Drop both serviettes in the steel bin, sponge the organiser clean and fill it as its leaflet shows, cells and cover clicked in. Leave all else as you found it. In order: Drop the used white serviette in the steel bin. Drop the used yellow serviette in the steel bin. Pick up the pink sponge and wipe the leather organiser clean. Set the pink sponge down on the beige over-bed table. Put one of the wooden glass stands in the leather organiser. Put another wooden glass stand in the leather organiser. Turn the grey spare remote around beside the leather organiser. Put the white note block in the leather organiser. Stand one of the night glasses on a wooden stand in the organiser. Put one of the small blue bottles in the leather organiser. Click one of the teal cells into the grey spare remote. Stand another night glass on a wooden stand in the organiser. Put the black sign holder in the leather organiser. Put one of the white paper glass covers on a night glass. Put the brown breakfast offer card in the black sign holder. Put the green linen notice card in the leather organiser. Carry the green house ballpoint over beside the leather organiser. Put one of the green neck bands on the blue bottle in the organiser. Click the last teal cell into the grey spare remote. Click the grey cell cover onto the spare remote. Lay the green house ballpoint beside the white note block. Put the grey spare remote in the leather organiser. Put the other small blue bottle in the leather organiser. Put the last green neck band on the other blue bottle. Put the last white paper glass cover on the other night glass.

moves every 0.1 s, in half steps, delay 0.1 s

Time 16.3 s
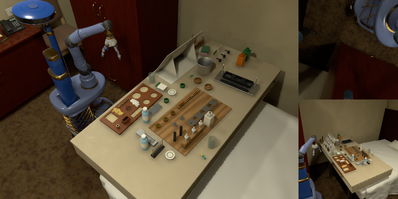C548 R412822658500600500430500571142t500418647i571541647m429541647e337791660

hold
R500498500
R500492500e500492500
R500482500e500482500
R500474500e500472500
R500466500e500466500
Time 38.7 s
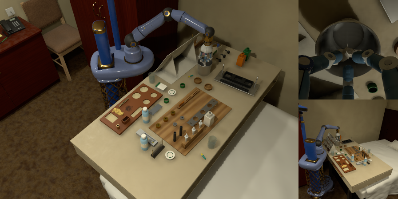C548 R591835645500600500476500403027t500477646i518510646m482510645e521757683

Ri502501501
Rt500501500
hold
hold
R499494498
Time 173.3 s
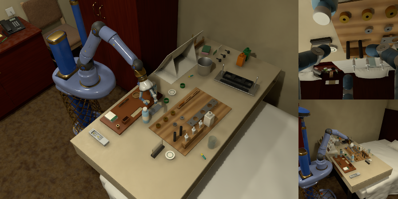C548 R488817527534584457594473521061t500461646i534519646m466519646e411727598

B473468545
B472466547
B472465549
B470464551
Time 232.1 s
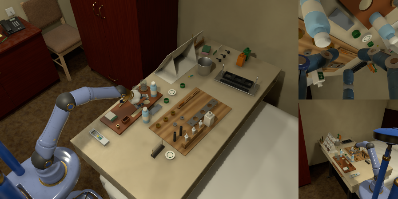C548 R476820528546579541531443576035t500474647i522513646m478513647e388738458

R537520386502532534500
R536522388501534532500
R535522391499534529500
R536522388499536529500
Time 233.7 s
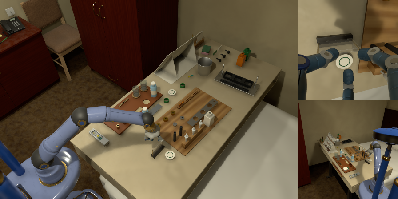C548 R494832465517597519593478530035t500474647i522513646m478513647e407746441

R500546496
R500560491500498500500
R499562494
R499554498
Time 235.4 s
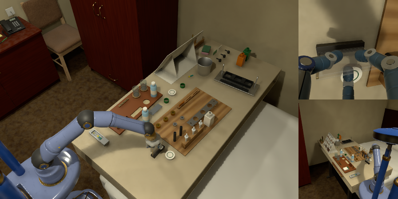C548 R494850464517597519592478531021t500482647i517510646m485509647e412752442

Rt500505500i496497500m505497499
Rt500501500i496497500m501500500
Rt500499499i495498500
Ri495498500m500499499
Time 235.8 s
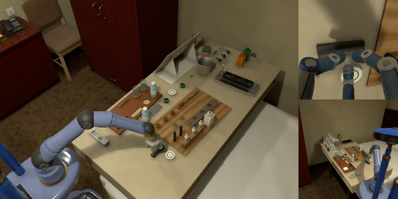C548 R494850464517597519592478531013t500486647i513507647m487508648e412752442

Ri495497500
Ri494497499
Ri498499499m502499499
Rt500506498i491496494m511495495
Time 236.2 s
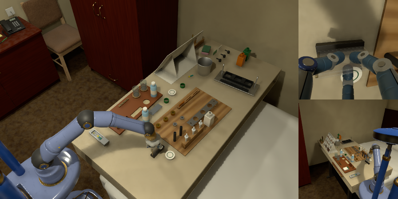C548 R494850464517597519592478531012t500485646i510505648m485508647e412752442

Rt500512494i483491488m519490489
Rt500516491i478489484m524487485
Ri480492486
Rt500512494i481494488m523488485
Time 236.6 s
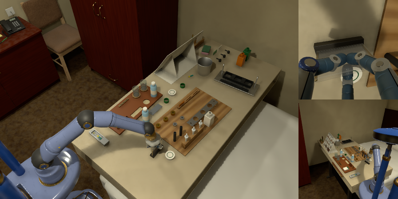C548 R494850464517597519592478531005t500490644i506500644m487506646e412752442

Rt500511494
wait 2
R500494500
R499488503
R497476508
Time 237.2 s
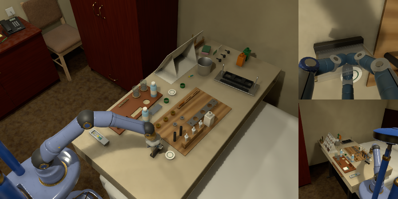C548 R494850464517597519592478531004t500490644i506500644m487506646e412752442

R493464518i481495488m523487485
R483452536
R473444553
R468438571i480496488
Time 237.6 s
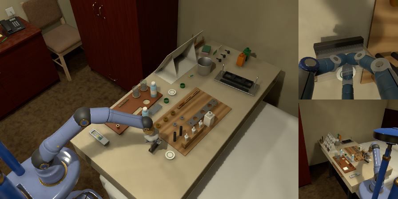C548 R492841470517597520592477531004t500490644i506500644m487506646e409749444

R463436581501500502500
R460434587
R459434590
R459434590
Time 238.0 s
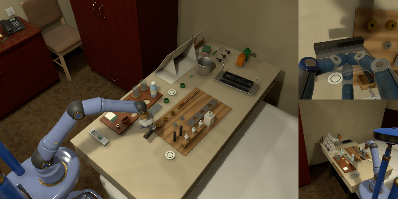C548 R484828487517597520592478531004t500490644i506500644m487506646e401743450

R459434590
R458440588501500502500i480497488
R459448590
R461462587
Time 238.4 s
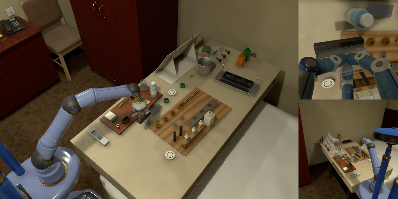C548 R475814507516597520593478531004t500490644i506500644m487506646e394741456

R461474585
R464490577
R469502570503500501500i480498488m523487484
R475516557
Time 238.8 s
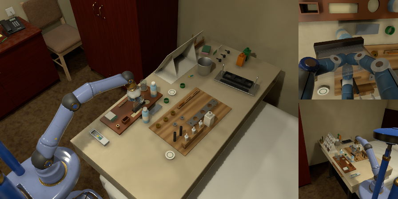C548 R467810524516597520593478531004t500490644i506500644m487506646e391745464

R480528548
R483544540
R485556535
R484568533
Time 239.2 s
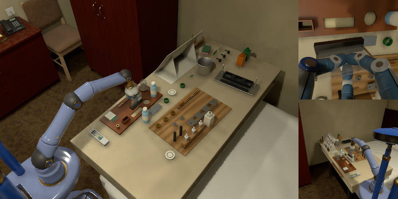C548 R463818534516597521593478531004t500490644i506500644m487506646e391749469

R483580536i480499489
R484580533
R485572531
R490552522
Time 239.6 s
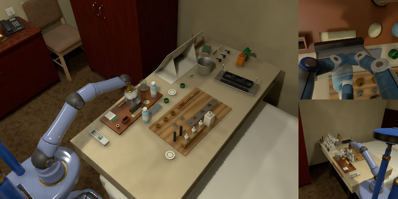C548 R460834542515597521593479531004t500490644i506501644m487506646e391755475

R495532513500502500500
R496514506
hold
hold
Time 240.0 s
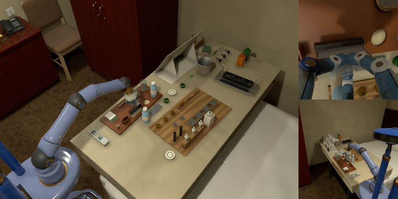C548 R459840544516597521593479530004t500490644i506501644m487506646e391760478

Rt499510495i480500489m523486483
hold
R504504498499502498500
R506512499496502495500t500511493i481492487m523489485
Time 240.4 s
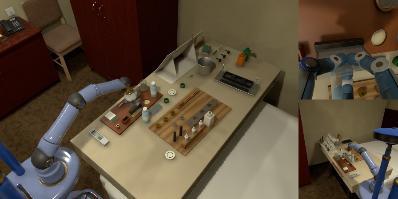C548 R459840544516597521593478530004t500490644i506501645m487506646e391760478

R506516499493504494500
R506516499496504495500
R503514497498502496500
R501510497
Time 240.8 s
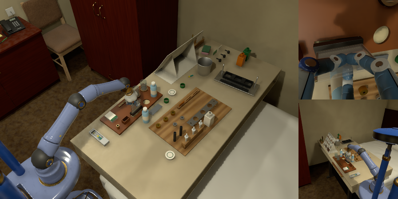C548 R460844544520597517593476528004t500490644i506500644m487506646e390762480

hold
hold
hold
R500502500500502500500t500511494m522488486
R500506500
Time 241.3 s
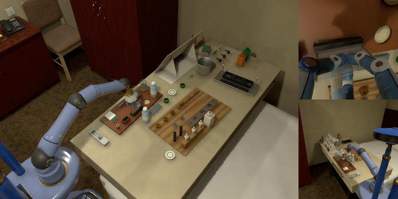C548 R460845544520596517593476528004t500490644i506500644m487506646e390762480

R498510501500502500500
R498510501500504500500
R500498500500500500500
R500498500500500500500
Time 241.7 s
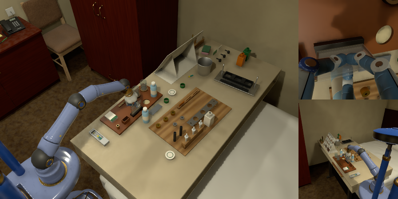C548 R460846544521596517593476526004t500490644i506500644m487506646e390763481

Rm522487486
Ri481494488
hold
hold
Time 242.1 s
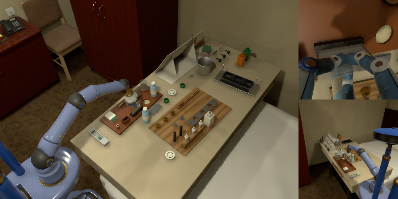C548 R460846544521596517593476526004t500490644i506500644m487506646e390763481

R500498500i480494487
R500490500
R500482500
R500478500
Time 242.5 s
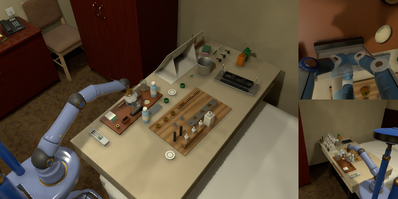C548 R460845544521596517593476526004t500490644i506500644m487506646e390762480

R499480498
R499488498
hold
hold
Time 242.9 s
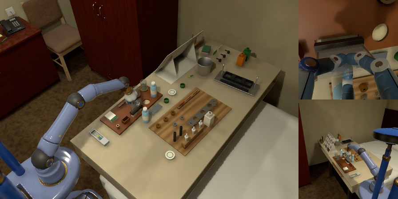C548 R460842544521596517593476526004t500490644i506500644m487506646e389761480

hold
R500502500500502500500i480495487
R500506500
R502510499498500501500
R502512499498500501500
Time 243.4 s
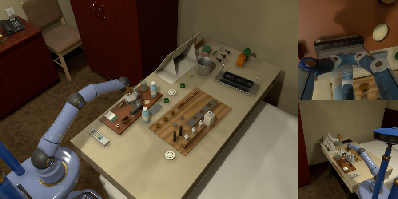C548 R460843544521596516594476526004t500490644i506500644m487506646e390761480

R500512500
R500508500
hold
hold
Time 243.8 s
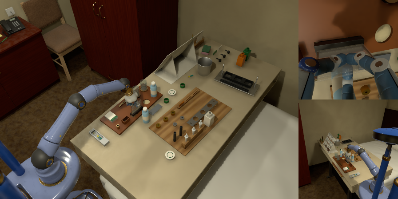C548 R460845544520597516594476526004t500490644i506500644m487506646e390763481

Ri480496487m521486485
hold
hold
R497502499
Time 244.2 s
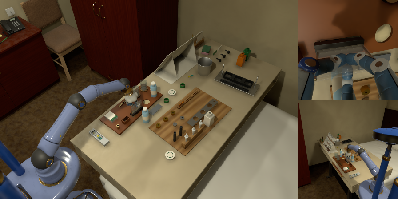C548 R460845544520597516594476526004t500490644i506500644m487506646e390763481

R497504499498500501500
R497506499
R500508500
R500508500
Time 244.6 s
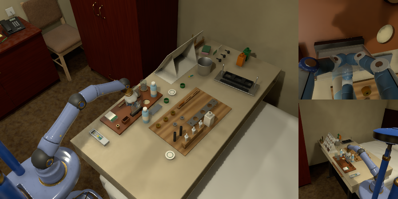C548 R460846544520597515594477526004t500490644i506500644m487506646e390763481

R500498500
hold
hold
hold
hold
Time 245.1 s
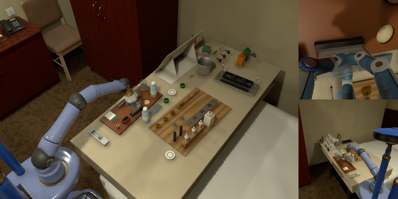C548 R460846544520597515594477526004t500490644i506500644m487506646e390764481

hold
R499490498
R499482498
R500478500i480497488m522487485
R500478500
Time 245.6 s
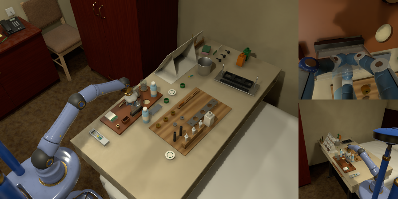C548 R460844544520597515594477526004t500490644i506500644m487506646e390763481

hold
hold
hold
R502502499500498500500
R502506499500496500500
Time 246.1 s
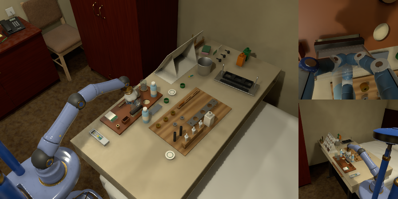C548 R460842544520597515594477526004t500490644i506500644m487506646e390762480

R501510502500494500500
R499512503
R500510500499498498500
R499508498
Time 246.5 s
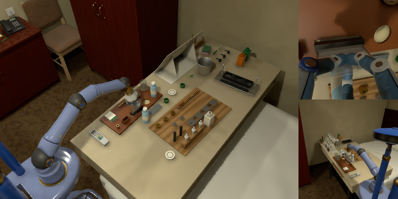C548 R460844544520597515593477529004t500490644i506500644m487506646e391763480

hold
R500500500
hold
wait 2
R498502501
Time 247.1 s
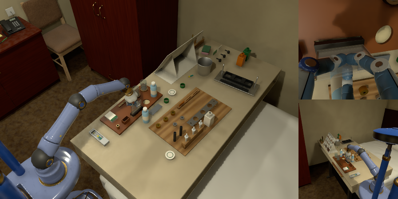C548 R460845544520597515593476529004t500490644i506500644m487506646e390763481

R498504501
R500506500
R500508500
R500508500
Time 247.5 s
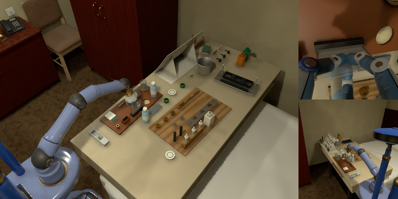C548 R460846544520597515593476529004t500490644i506500644m487506646e390764481

R500508500
R499508498
R499508498
R500498500
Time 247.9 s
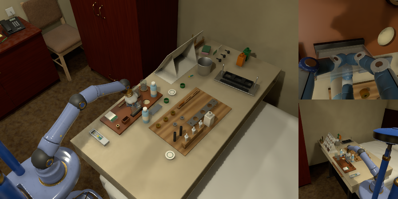C548 R460848544520597515593476529004t500490644i506500644m487506646e391764481

hold
Rt500512493i479498488m522487485
hold
hold
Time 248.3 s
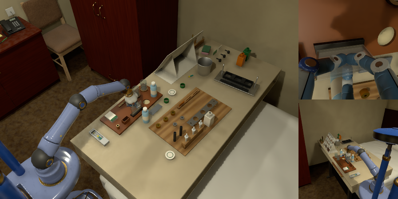C548 R460848544520597515593476529004t500490644i506500644m487506646e391764481

hold
R500500500t500511494i483495489m520488487
Rt500505498i491499496m510494495
Rt500499500i500501500m500500501
Ri501501500m499501500
Rt500499500i501501500m499501500
R500500500499500503500t500498500i502501500m499501499
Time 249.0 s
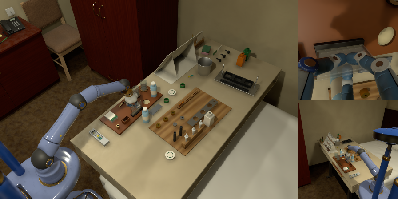C548 R460848544520597515593476529007t500489645i507501645m485507648e391764481

Rt500496500i503502500m498501499
R500500500500500500500t500487501i514510501m492505499
Rt500488501i513510501m493505499
Rt500492501i510509501m496504500
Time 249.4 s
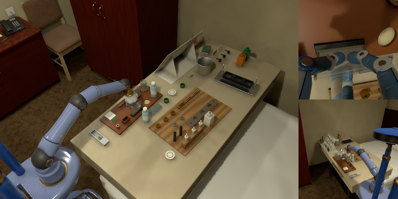C548 R460848544519597515593477529016t500483645i511503645m482509646e391765481

Rt500498501
Ri502502501
Rt500500501
hold
hold
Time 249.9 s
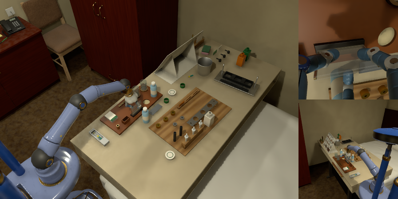C548 R460848544520597515593477529034t500475647i522512647m478513646e391765481

R499494498
R499488498
R500480500
R502470499t500497500i502501500m498501500
R502460495t500492500i507504500m493504500
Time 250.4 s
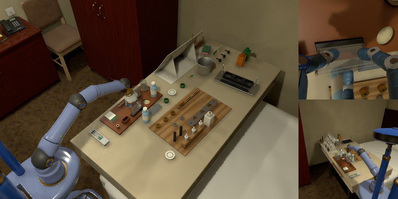C548 R460845544520597515593477529034t500475647i522512647m478513646e391764481

R503452492t500486500i511507500m488507500
R505448487t500483500i515509500m485508500
R509448481m488507500
R513452470m493504500
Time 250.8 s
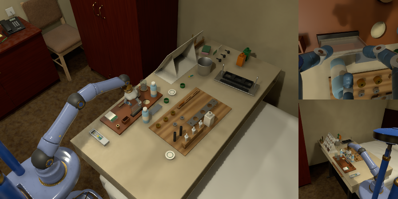C548 R461836542520597515593477529058t500462647i532518647m468518647e390760479

R516458462
R520468452
R525478443
R530488434
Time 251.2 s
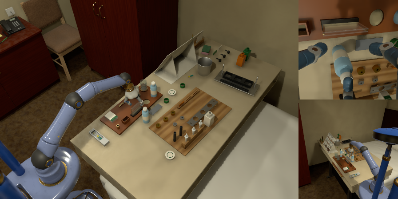C548 R464827535520597515593476529073t500455647i538522647m461522646e390753473

R533494427
R534494424
R531494430
R521498449
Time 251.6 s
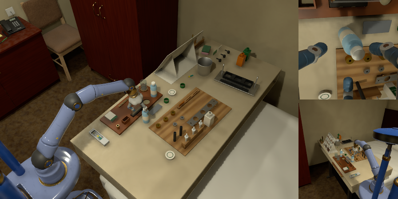C548 R471825519520597515593477529073t500455647i538522647m461522646e392747466

R514498468
R507500486
R502500495
hold
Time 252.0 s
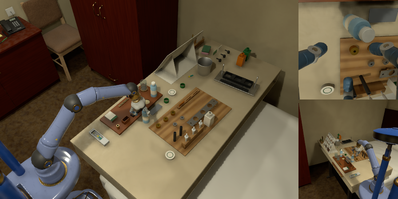C548 R474825511519597515593477529073t500455647i538522647m461522646e394745462

hold
hold
B499494500
B497484501
B494473501
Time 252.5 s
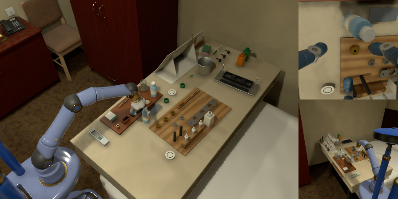C548 R475825511520597514593477529073t500455647i538522647m461522646e394745462

R503498497 B493464501
B492458501
B491456501
B491457502
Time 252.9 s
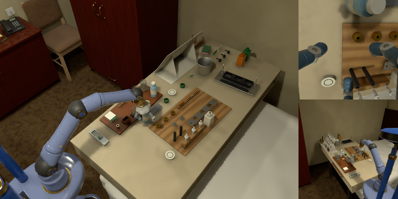C548 R484825500520597515593477530073t500455647i538522647m461522646e403745450

B492461502
B494468501
B496478500
B498489500
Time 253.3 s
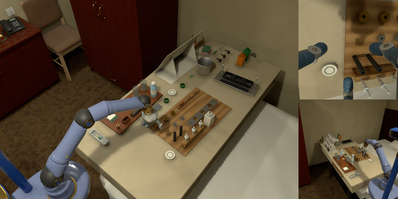C548 R494825486519597515593477530073t500455647i538522647m461522646e413745437

hold
hold
hold
hold
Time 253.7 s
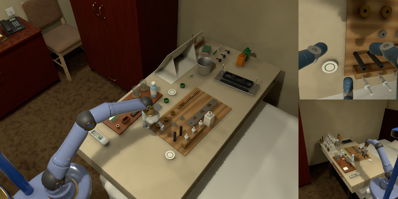C548 R495825484519597515593477530073t500455647i538522647m461522646e415745435

R505502491498496501500
R513508484496492502500
R525518467493486505500
R535526454490478507500
